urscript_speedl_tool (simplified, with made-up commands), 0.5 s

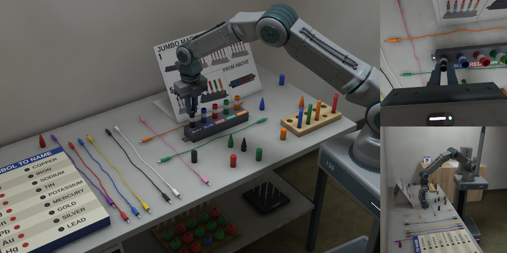R -17 944 1442, 1 100 -1, 85 0 53, 13. Base. Camera 1055, -1 58 82, 100 2 0

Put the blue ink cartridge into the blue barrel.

speedl(in_tool([-0.002, 0.001, -0.034, 0.00, 0.00, 0.00]), a=5)
rq_move(181)
set_base([0.000, 0.000, 0.000])
